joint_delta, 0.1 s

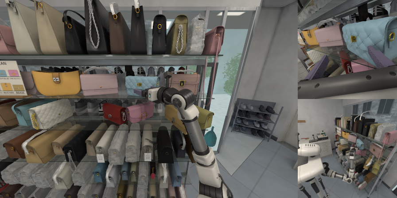R joints 44 72 -26 112 -107 67 10, 776 22 1389, 76 65 0, 65 -76 0, 100. Torso joints 659. Base. Head 0 17. Camera 264 1 1496, 96 0 -30, 0 -100 0

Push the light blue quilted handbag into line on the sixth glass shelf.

R488507493446504482458500 B500500500
